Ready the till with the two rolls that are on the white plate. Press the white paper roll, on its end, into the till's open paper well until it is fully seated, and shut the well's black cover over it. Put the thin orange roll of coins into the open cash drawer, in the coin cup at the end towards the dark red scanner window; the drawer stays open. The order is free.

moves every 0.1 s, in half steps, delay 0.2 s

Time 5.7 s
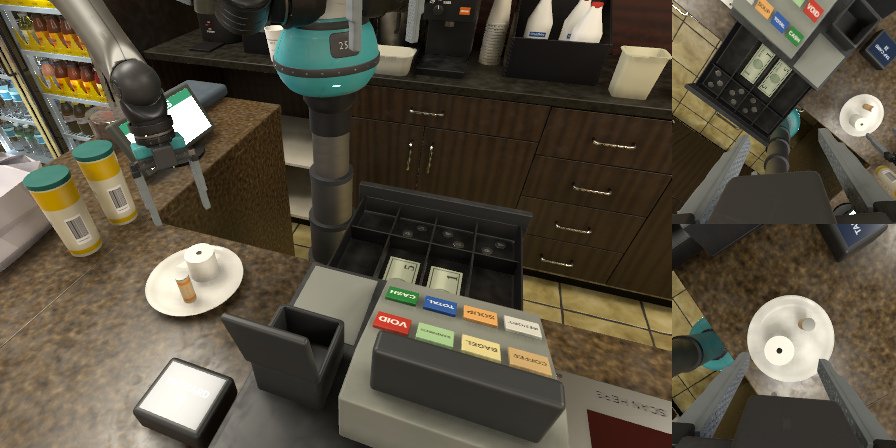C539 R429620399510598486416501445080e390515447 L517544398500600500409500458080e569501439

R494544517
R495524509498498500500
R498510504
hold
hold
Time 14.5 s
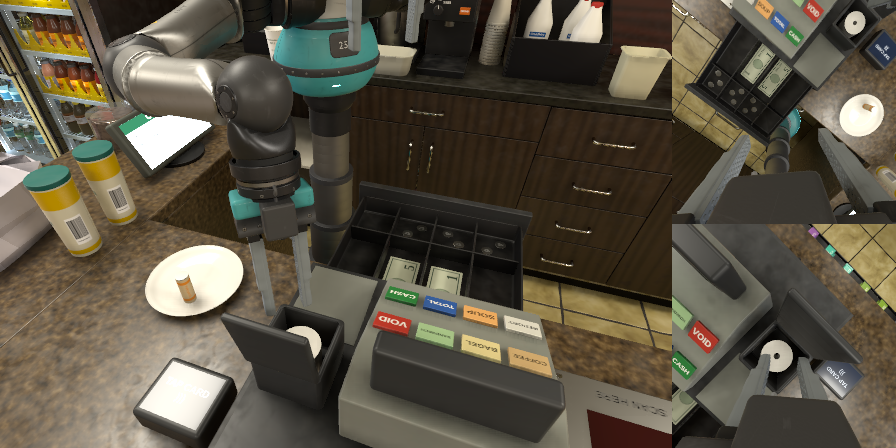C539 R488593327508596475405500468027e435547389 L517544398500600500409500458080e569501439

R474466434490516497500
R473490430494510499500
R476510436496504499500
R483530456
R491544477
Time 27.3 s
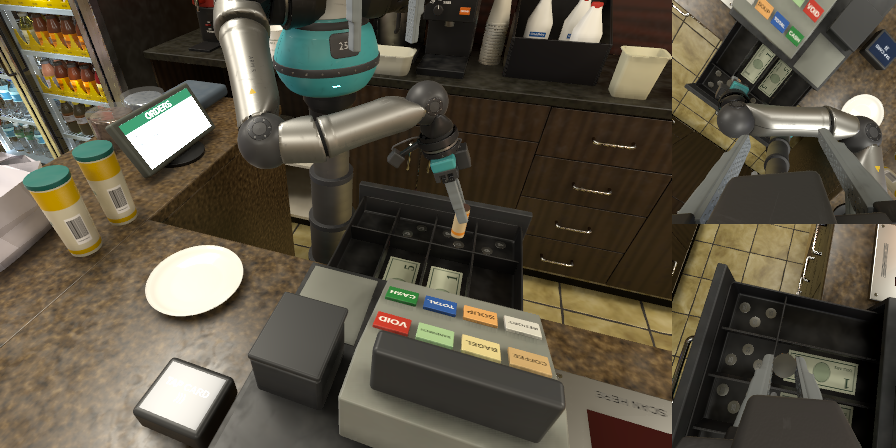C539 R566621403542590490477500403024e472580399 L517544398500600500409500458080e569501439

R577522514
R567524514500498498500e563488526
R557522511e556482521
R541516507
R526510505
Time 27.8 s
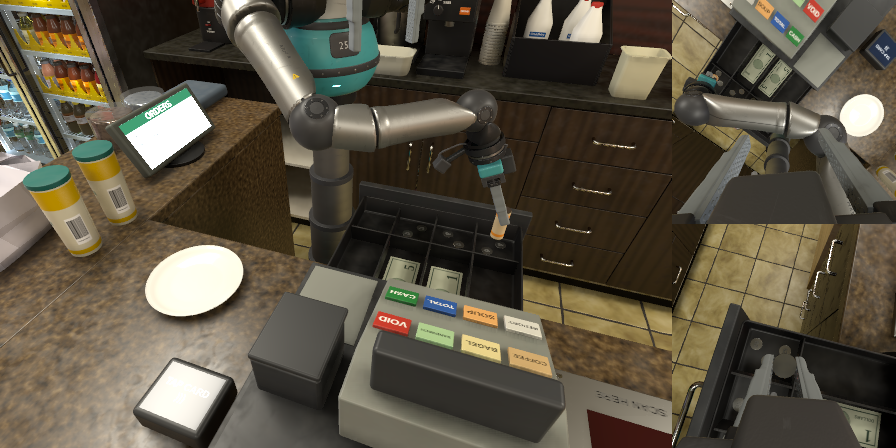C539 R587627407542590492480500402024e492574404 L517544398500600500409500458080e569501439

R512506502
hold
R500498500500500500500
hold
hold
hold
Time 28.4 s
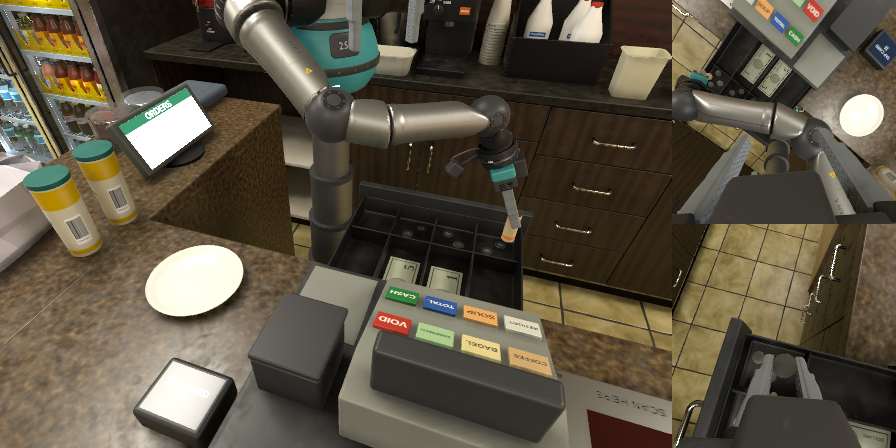C539 R592629408542590492480500402024e499573407 L517544398500600500409500458080e569501439

R503508506
R509518511
R512530514500502502500
R512538516
R509542511e514500514
R501542504
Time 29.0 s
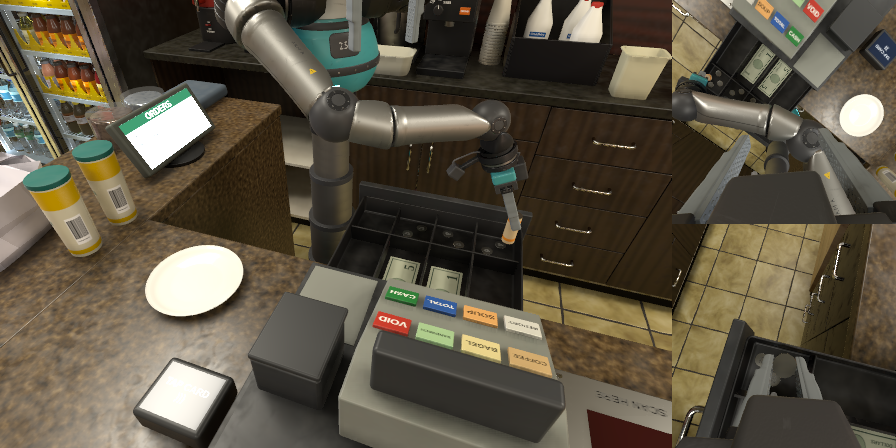C539 R594633410541591492480500402024e501574410 L517544398500600500409500458080e569501439

R500534498
R500528500
R500518502
R498514502
R498516502
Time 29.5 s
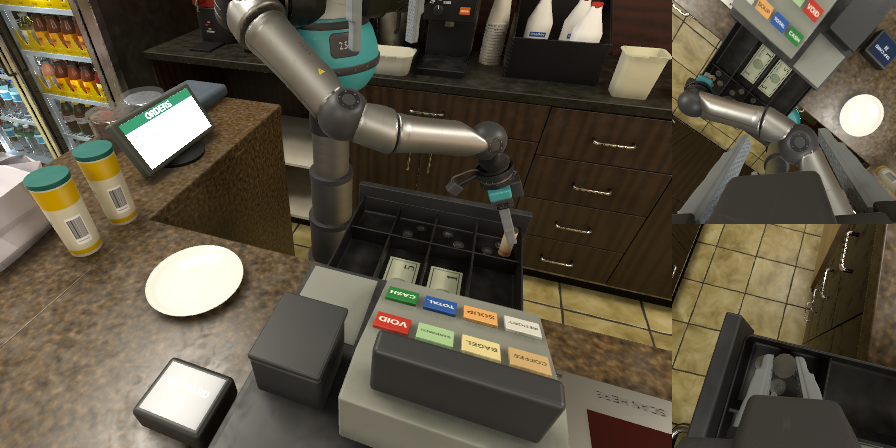C539 R595643411541591491479500402024e504575414 L517544398500600500409500458080e569501439

R498520502
hold
hold
R496510501
R496504501500500502520
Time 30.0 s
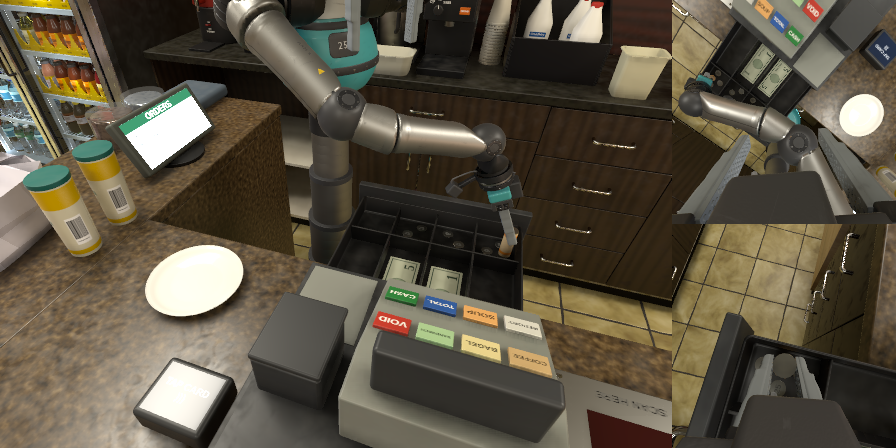C539 R596643411542590491480500402023e504576414 L516544398500600500409500458080e569501439

R496502501
hold
hold
hold
hold
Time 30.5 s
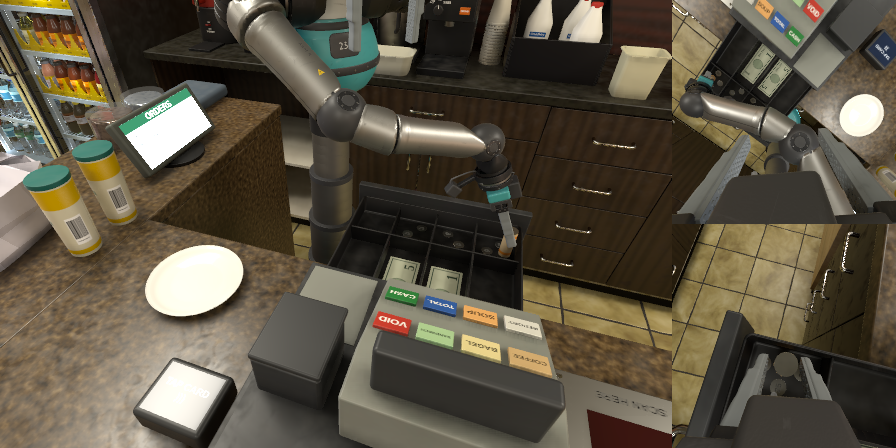C539 R595644412542590491480500402037e503576414 L517544398500600500409500458080e569501439

R500498500
R498492500
R496482501
R490470501
R488458502502500500536
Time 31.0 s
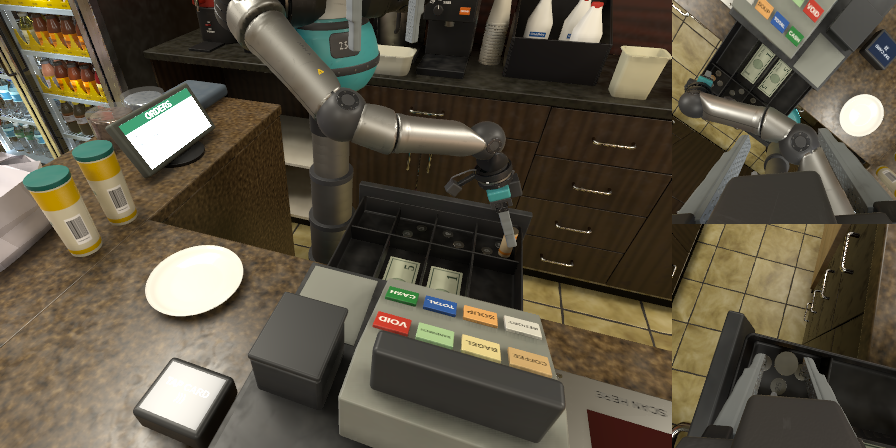C539 R595642412542591491480500402043e503575413 L517544398500600500409500458080e569501439

R486446502
R483440504
R483432504
R483424504e489476476
R483420504
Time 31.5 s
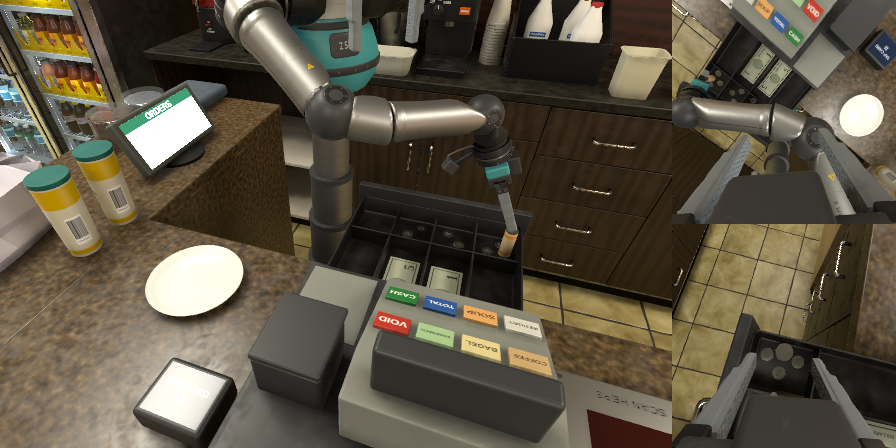C539 R591629413542590492480500402068e499571406 L517544398500600500409500458080e569501439

R485426504
R490444503
R492466501
R496484499
hold
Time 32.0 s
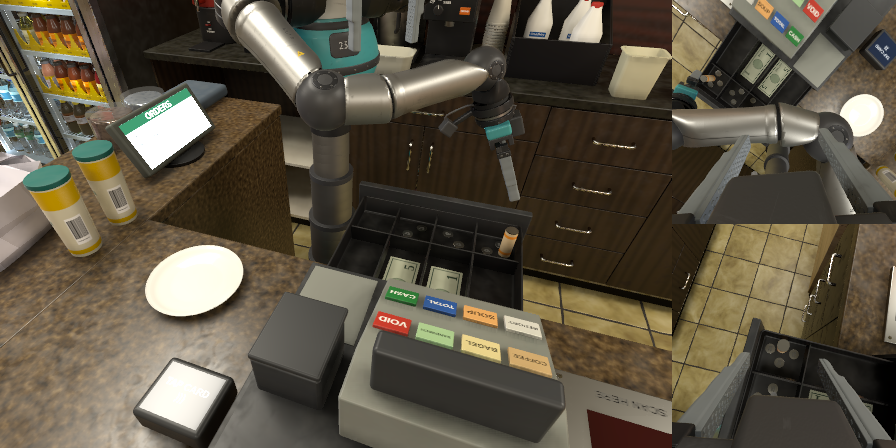C539 R587610413542590491480500402079e496564400 L517544398500600500409500458080e569501439

hold
hold
hold
R500500500500502500500
hold
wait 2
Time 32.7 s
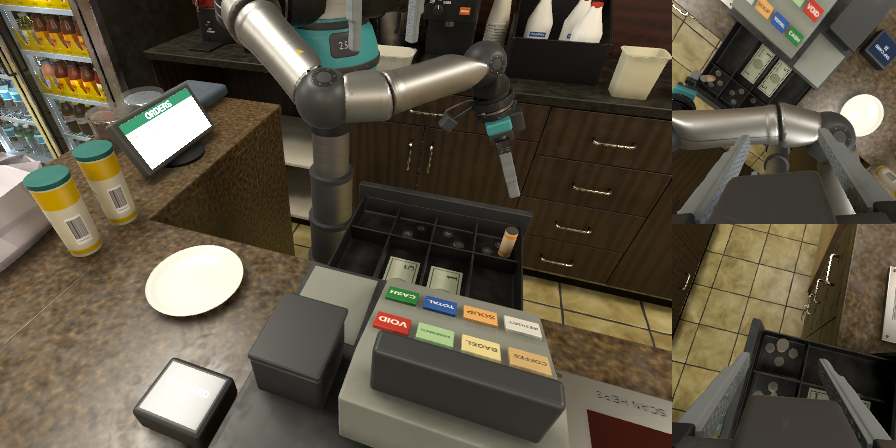C539 R586609413541591491479500402079e496563400 L517544398500600500409500458080e569501439

hold
hold
hold
hold
hold
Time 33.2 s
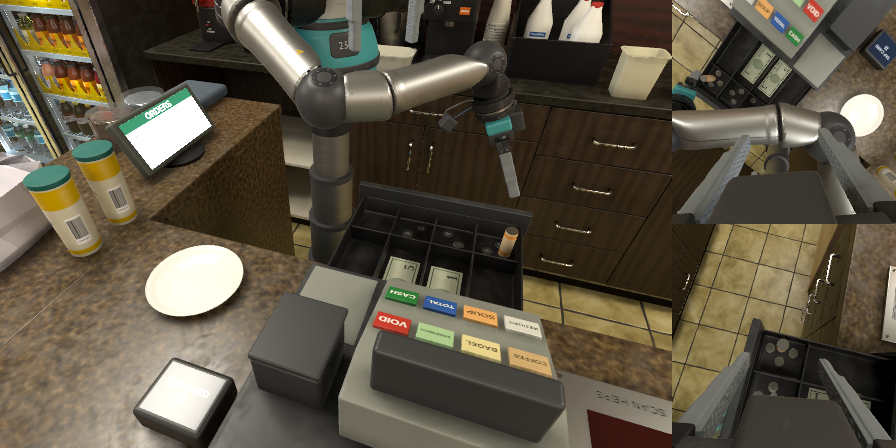C539 R586609413541591491479500402079e496563400 L517544398500600500409500458080e569501439

hold
hold
hold
hold
hold
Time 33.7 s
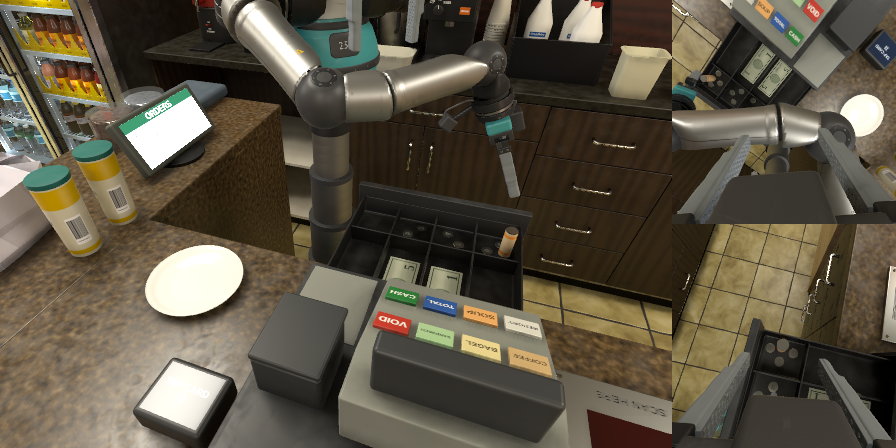C539 R586609413541591491479500402079e496563400 L517544398500600500409500458080e569501439

done
